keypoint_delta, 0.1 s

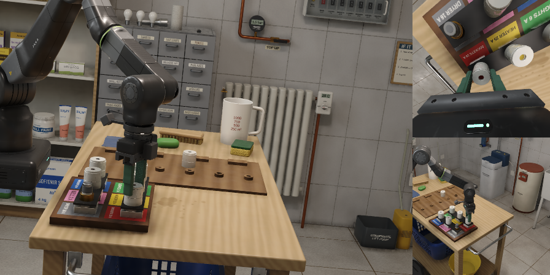R -114 512 1503, 0 100 0, 40 0 92, 41. Base. Camera 1447, 3 24 97, 99 -10 0

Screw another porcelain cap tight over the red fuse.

R500500500503500510496500491 B500500500
